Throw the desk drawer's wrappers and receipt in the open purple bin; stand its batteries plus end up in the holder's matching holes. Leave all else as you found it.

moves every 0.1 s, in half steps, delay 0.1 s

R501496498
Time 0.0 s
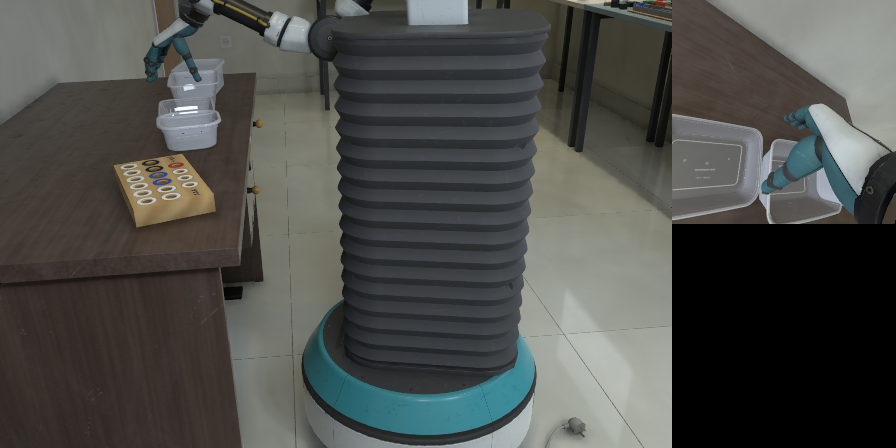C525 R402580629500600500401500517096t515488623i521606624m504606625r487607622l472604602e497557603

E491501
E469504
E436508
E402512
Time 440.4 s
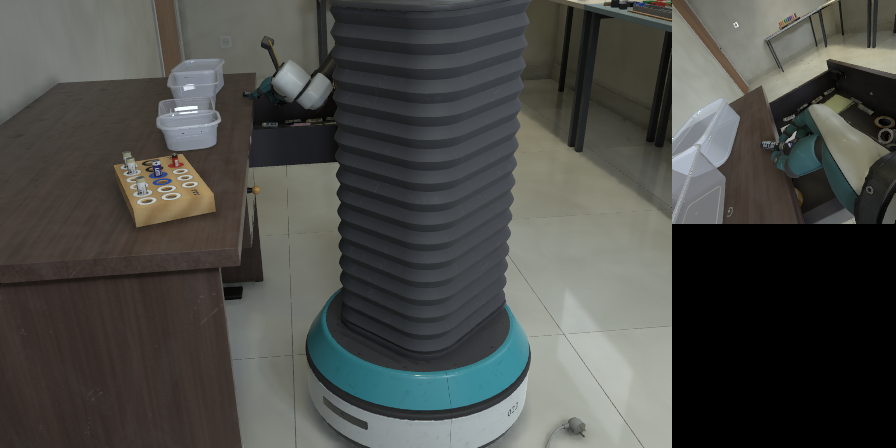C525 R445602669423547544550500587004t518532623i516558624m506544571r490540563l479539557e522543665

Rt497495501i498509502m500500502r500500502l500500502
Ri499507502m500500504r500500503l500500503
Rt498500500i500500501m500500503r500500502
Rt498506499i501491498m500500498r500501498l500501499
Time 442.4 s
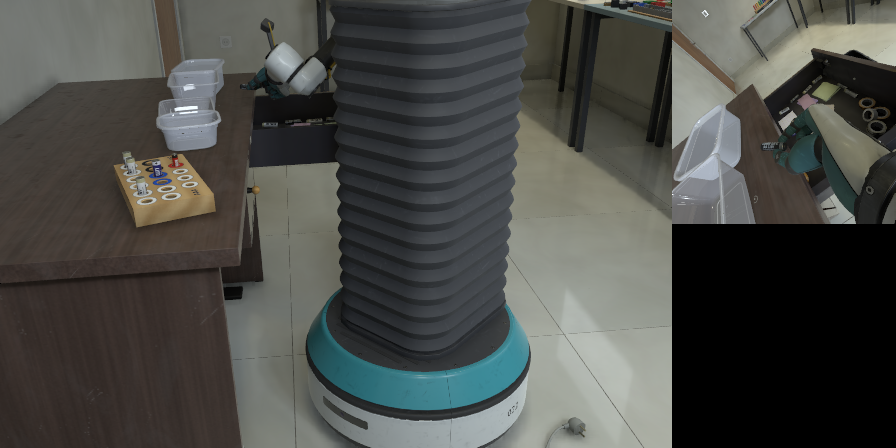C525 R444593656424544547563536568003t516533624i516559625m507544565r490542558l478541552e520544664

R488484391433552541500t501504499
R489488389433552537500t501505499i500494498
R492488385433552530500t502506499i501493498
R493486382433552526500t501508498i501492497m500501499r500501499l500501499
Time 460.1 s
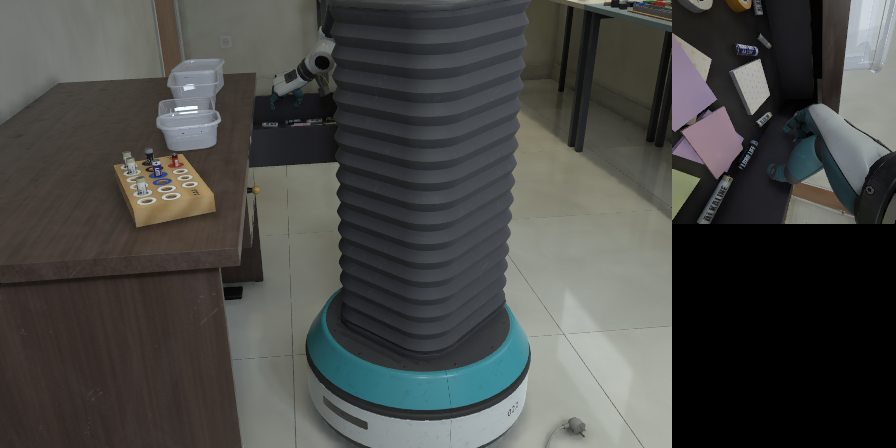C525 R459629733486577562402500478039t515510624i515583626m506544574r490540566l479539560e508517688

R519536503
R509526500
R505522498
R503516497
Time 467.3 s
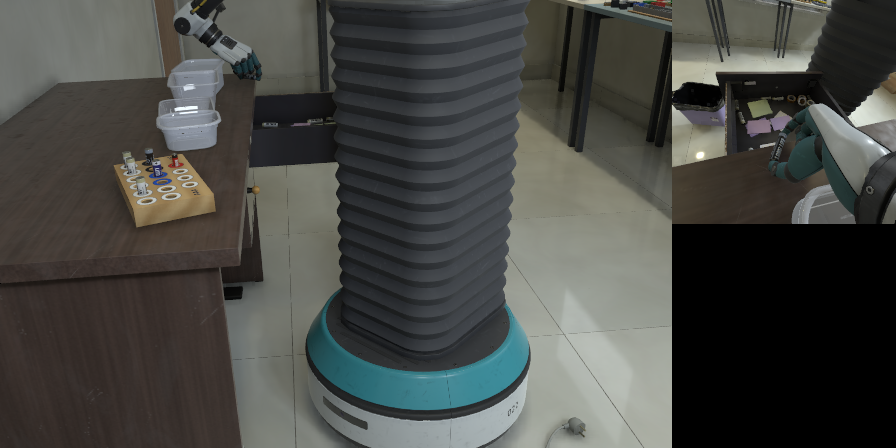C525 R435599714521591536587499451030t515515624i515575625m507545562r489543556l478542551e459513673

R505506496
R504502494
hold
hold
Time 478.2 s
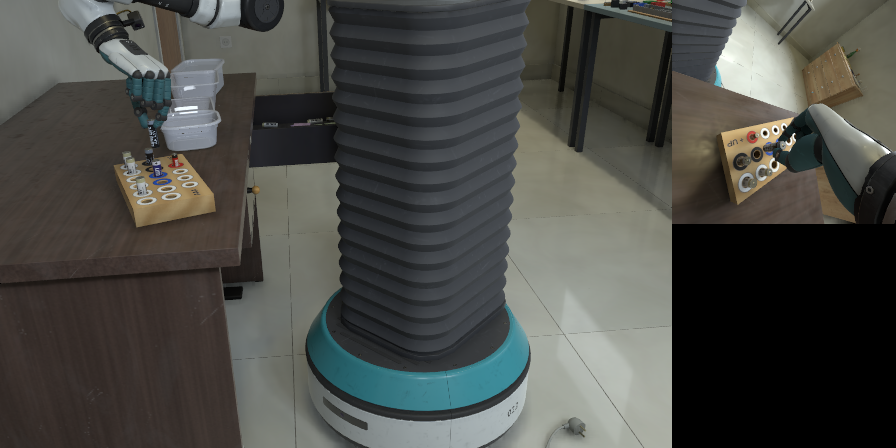C525 R418577514495598482593498464002t517535624i516559625m506545563r490543556l478541551e460533575

R499534498
R502518499t500506498i500494498
Rt501503499i500497499m500500501
Rt500503499m500499502r500500501l501500501
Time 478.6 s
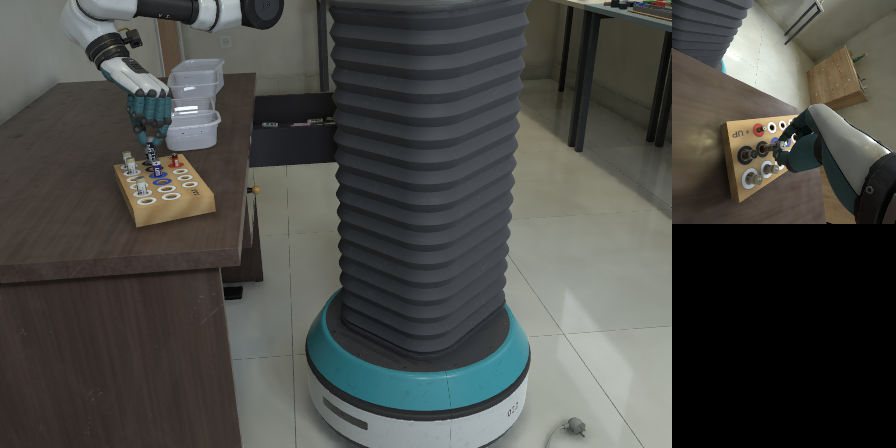C525 R417582514494598481594500466003t517535624i516560625m506545563r490543556l478541551e460533574

Rm500499503r500499502l501499502
Ri500496499r500499502
R503498501
hold
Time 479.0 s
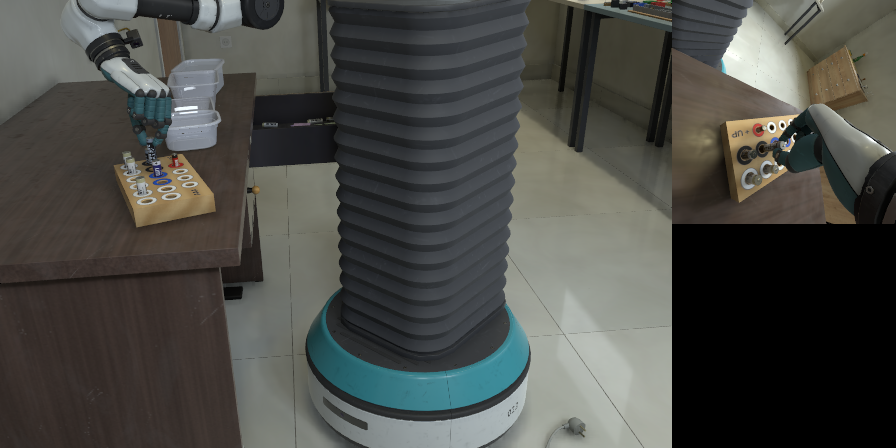C525 R417582514493598481594500466003t517535624i516560625m507544566r490542558l479540553e460533574

hold
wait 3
R505496502
hold
hold
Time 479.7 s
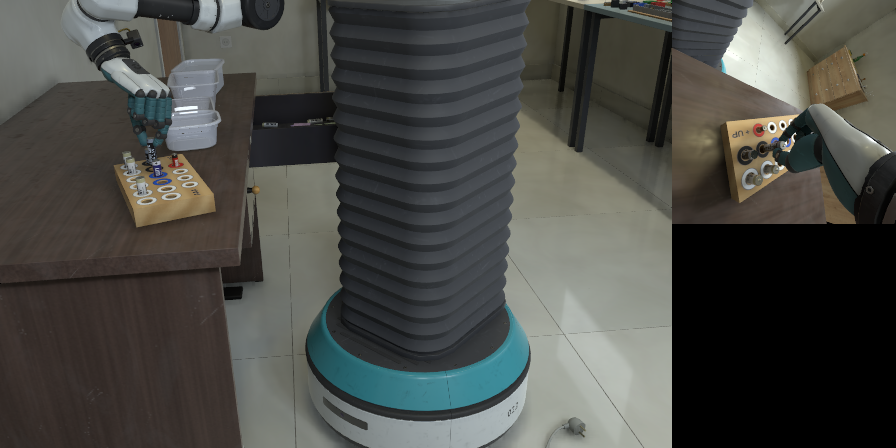C525 R418582514493598481594500466003t517535624i516560625m507544566r490542558l479540553e460533574

R503496501
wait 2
R501502502
R498506501
R500506500
R502502499
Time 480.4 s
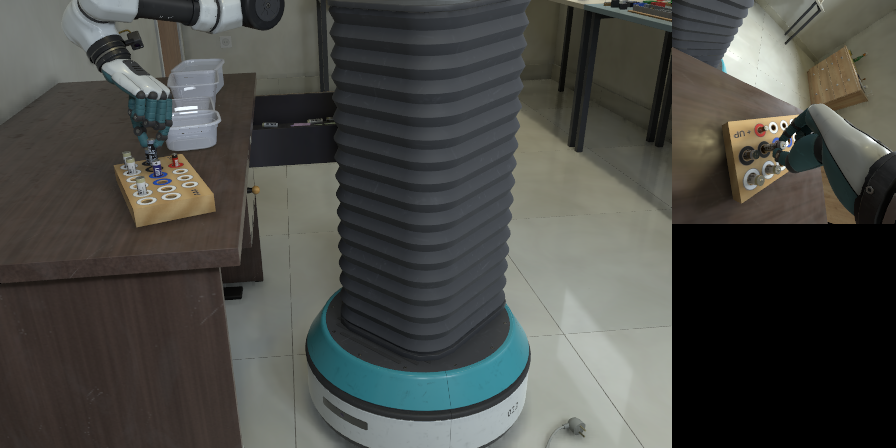C525 R417584514494598481594500466003t517535624i516560625m507544566r490542558l479540553e460533574

hold
R503498501
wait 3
R504492498
R505490498
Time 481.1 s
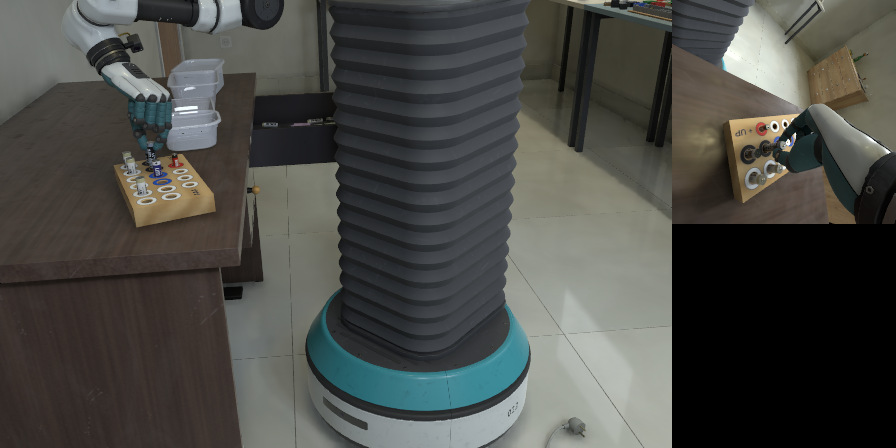C525 R417584514494598481594500466003t517535624i516560625m507544566r490542558l479540553e460533574

hold
R504496498
R502500499
R502502499
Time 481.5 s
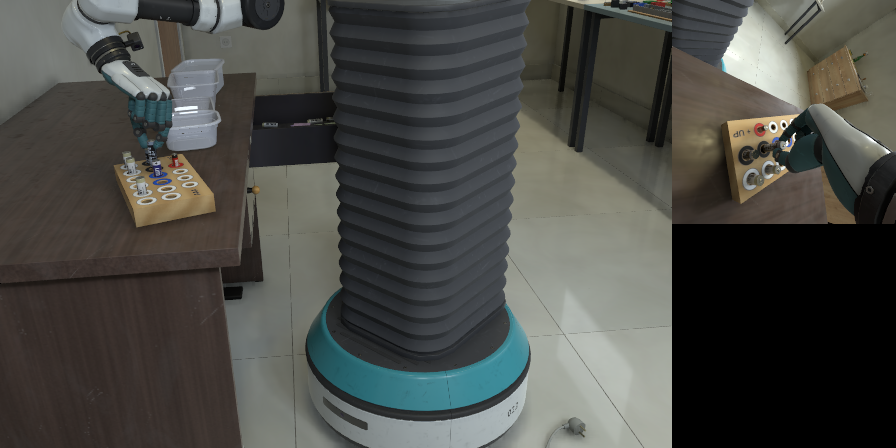C525 R417584514494598481594500466003t517535624i516560625m507544566r490542558l479540553e460533574

R503504501
R503506501
hold
Ri501495499m500500501r500500501l500500501
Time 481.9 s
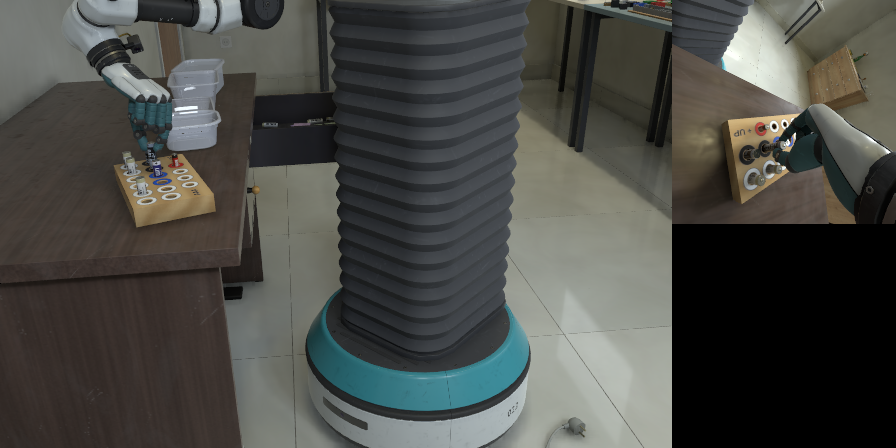C525 R417585514494598481594500466003t516534624i516560625m507544566r490542558l479540553e460533574

hold
hold
R503492501t499505499
R503484501t500506498i501494498r500500499l501500499
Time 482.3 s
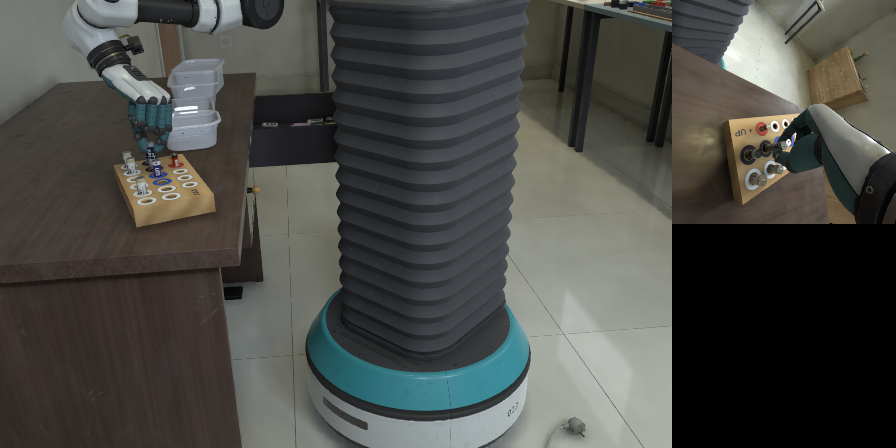C525 R417585514494598481594500466003t516534624i516560625m507544566r490542559l478540554e460533574

R503482501t500505499i500495499m500500499
R503484501t500504499i500496499
Rm500501500
Rm500500501r500500501l500500501
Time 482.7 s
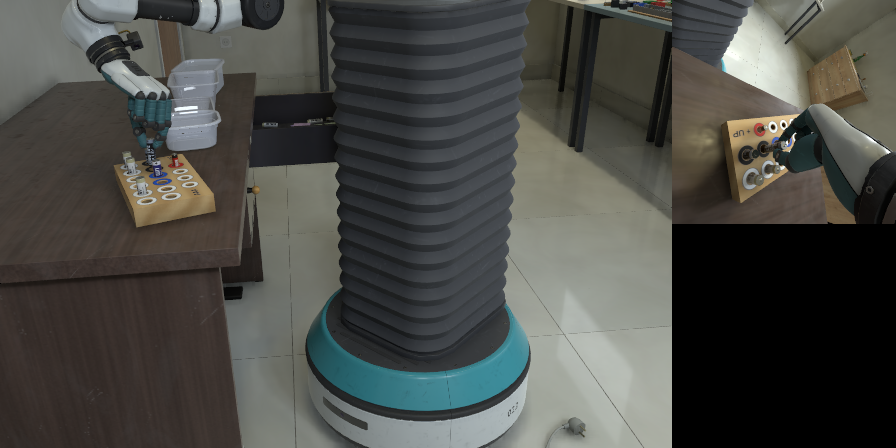C525 R417583514493598481594500466003t516534624i516560625m507544566r490542559l479540553e460533574

hold
hold
R502498499
R501500497
R501502497
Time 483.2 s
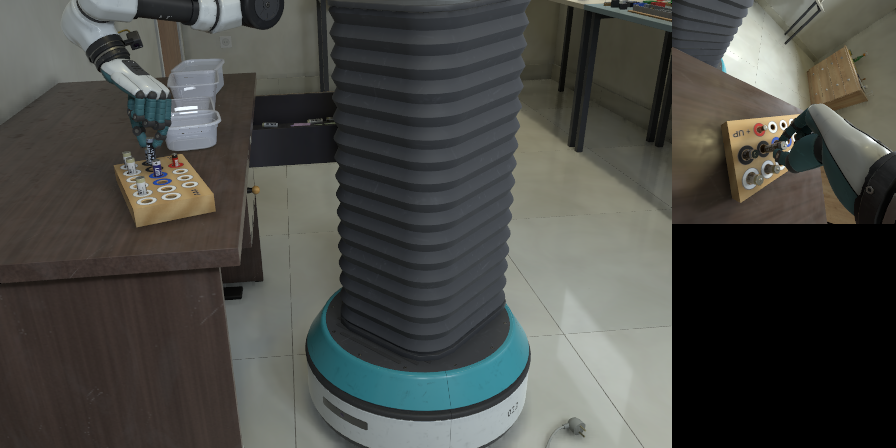C525 R417583514494598481594500466003t516534624i516560625m507544567r490542560l479540554e460533574

hold
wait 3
R504498500
hold
hold
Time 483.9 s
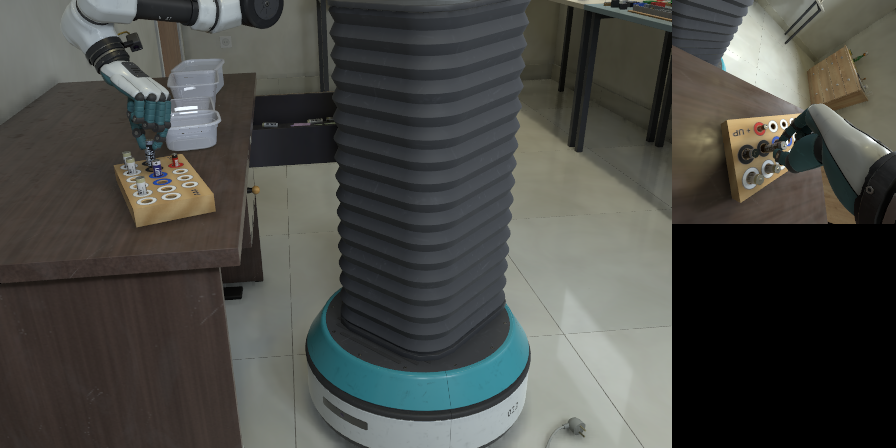C525 R417584513493598481594500466003t516534624i516560625m507544567r490542560l479540554e460533573

hold
R504496505
R505498506
hold
hold
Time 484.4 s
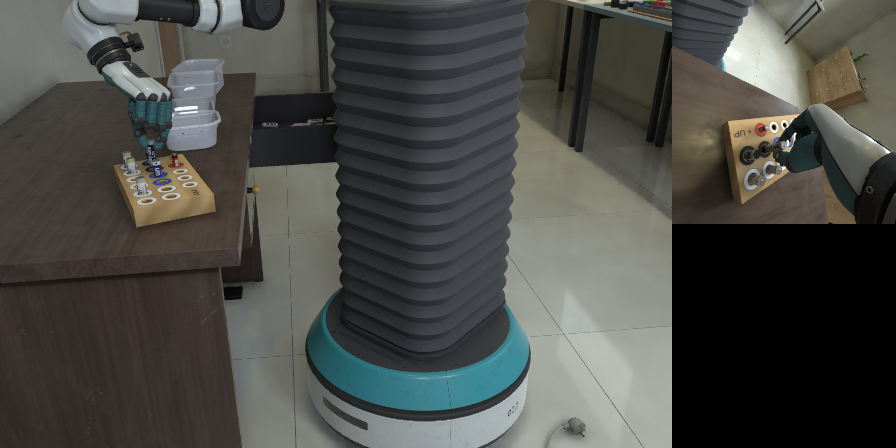C525 R418584514493598481594500466003t516534624i516560625m507544567r490542560l479540554e460534574

R503498501
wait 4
R504498498
R504500498
R504502498
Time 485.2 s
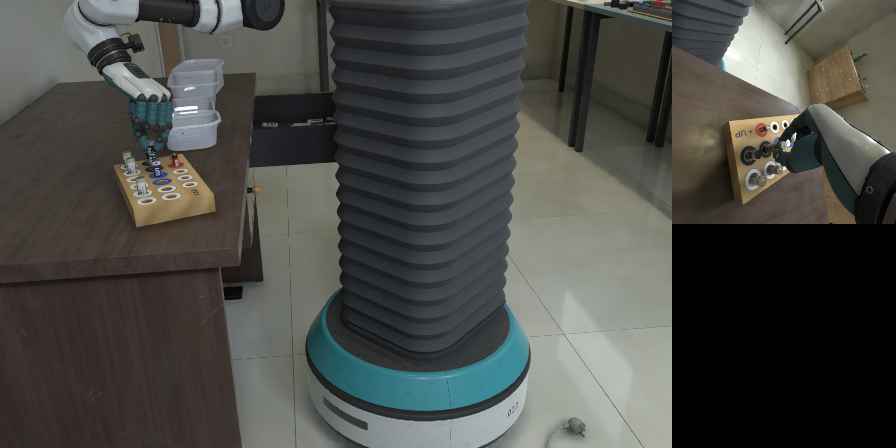C525 R418585514494598481594500466003t516534624i516560625m507544567r490542560l479540554e460533574

R503502501
R503504501
R503506501
Rt501504499
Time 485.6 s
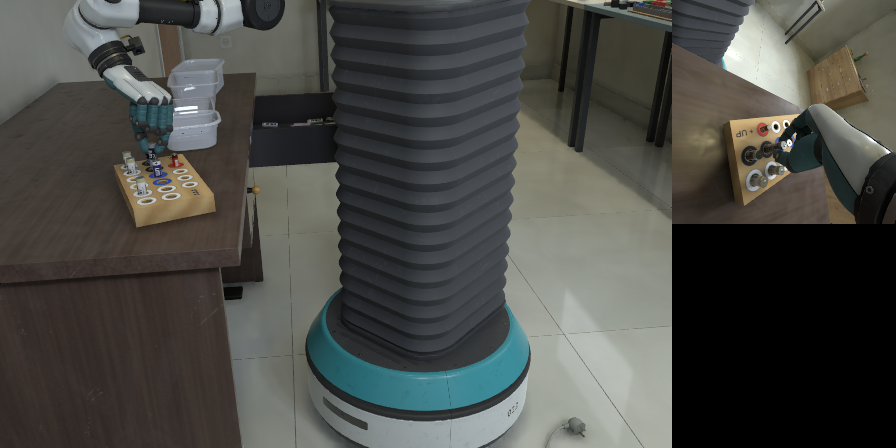C525 R418586514494598481594500466003t516534624i516560625m507544567r490542560l479540554e460533574

hold
hold
R502502499
R502508499
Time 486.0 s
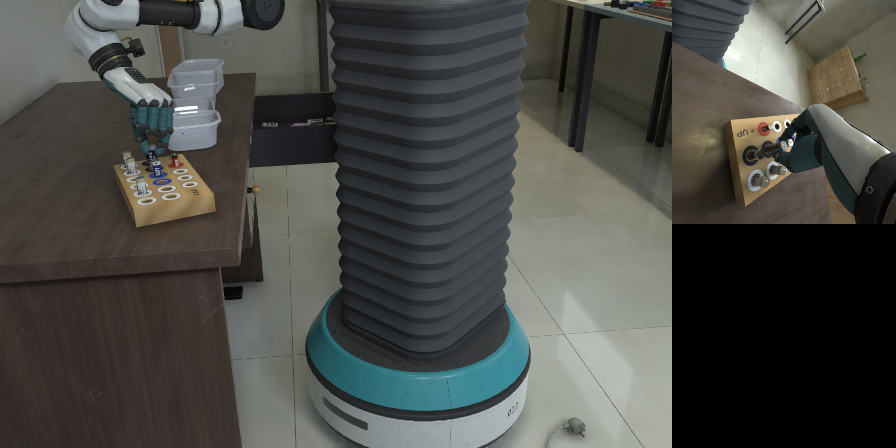C525 R418587514494598481594500466003t516534624i516560625m507544567r490542560l479540554e460533574

R502512499
R502510499
R502508499
R502504499
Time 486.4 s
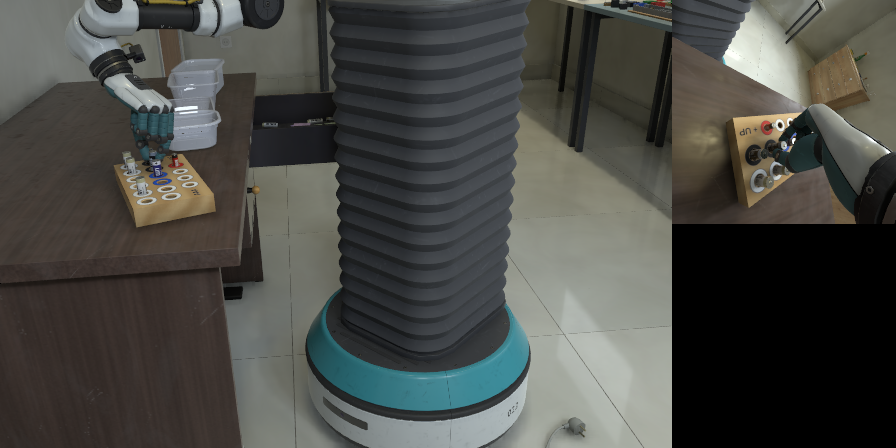C525 R417589514494598481594500466003t516534624i516560625m507544567r490542560l479540554e460533573

hold
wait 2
Rt500502499i500498499
R503494501t499500500i500499500
R503490501t500498500i500502500
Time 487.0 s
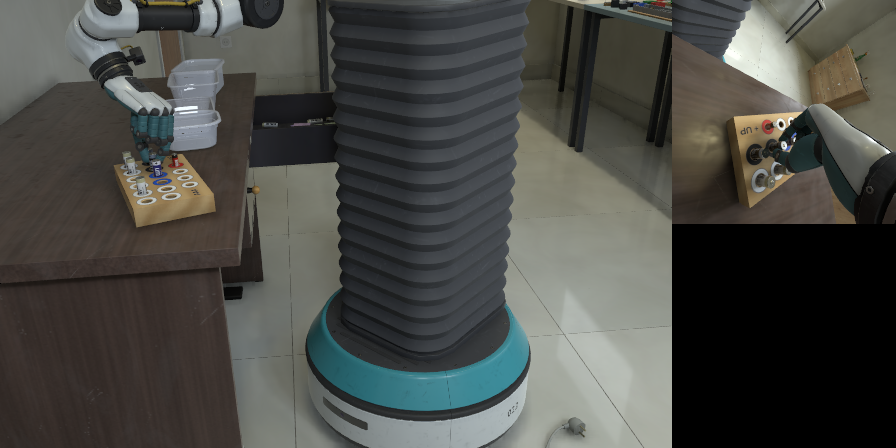C525 R417590514493598481594500466003t516534624i516560625m507544567r490542560l479540554e460532573

R503486501t500497500i499504500
R503476501i500503500
R503468501t500498500m500500501r500500501l500500501
R502464499m500500502r500499503l500499502
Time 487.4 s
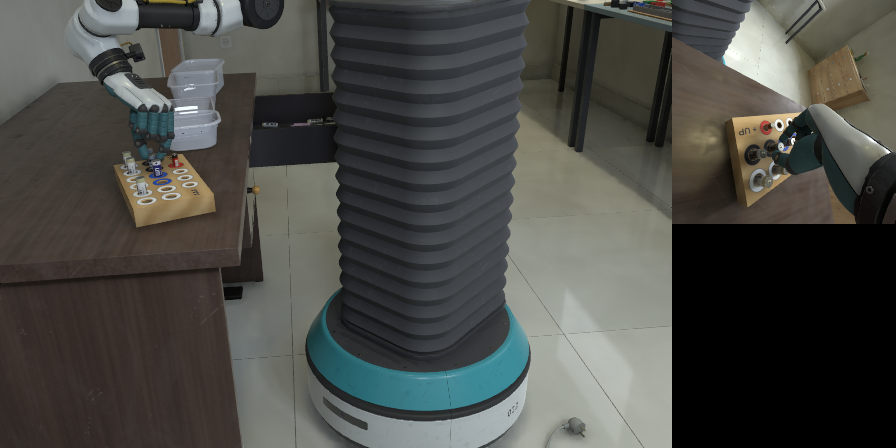C525 R417587514493598481594500466008t516531624i515563625m507544567r490542560l478540554e460533574

R503466501t499499500m500501504r500499505l501498503
R503476501l501499503
Rm499501503
Rr500500502l500500501
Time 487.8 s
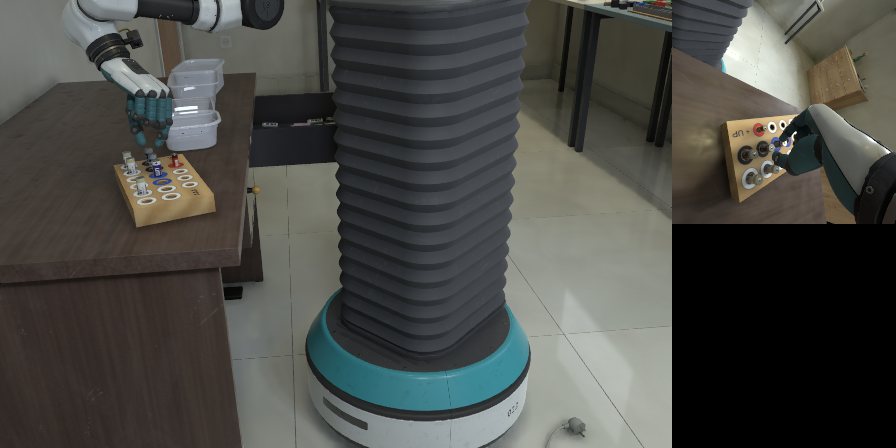C525 R417582514493598481594500466009t515530624i516564626m507545571r490541564l479539558e460533574

Rm500500502l500500501
Rl500500501
R502482499t500505500i500495500m500499502
R502456499498498501500m500499502
